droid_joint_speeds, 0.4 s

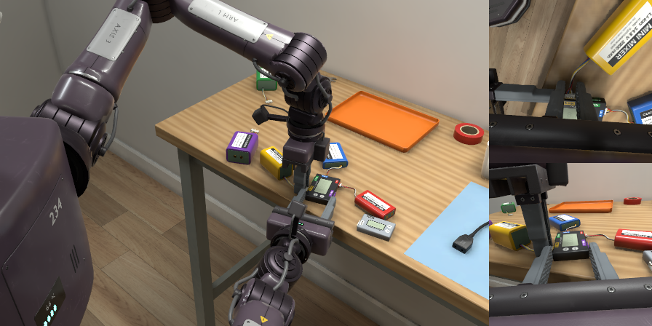R joints 64 -5 -100 74 14 -7 -113, 468 364 14, 31 95 -5, 95 -31 0, 49. L joints -25 124 17 106 -69 26 105, 439 405 17, 0 0 -100, 31 95 0, 14. Torso joints 580. Camera 424 -413 668, -10 80 -59, 99 11 -2

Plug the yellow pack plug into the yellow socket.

[0.00, 0.00, 0.00, 0.01, 0.00, -0.01, 0.00, 0.66, 0.00, 0.00, 0.01, 0.00, 0.00, 0.00, 0.00, 0.95, 0.000]
